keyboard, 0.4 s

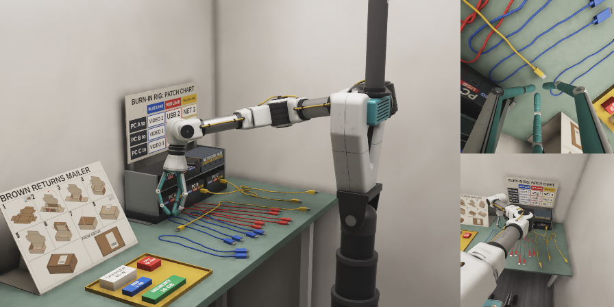R -204 715 1978, -8 98 -16, -27 -17 -95, 16, tips 0 -11 200, 17 10 200, -11 6 199. Base. Camera 781, 0 25 97, 100 0 0

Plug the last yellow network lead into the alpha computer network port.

> d18 f14 w4
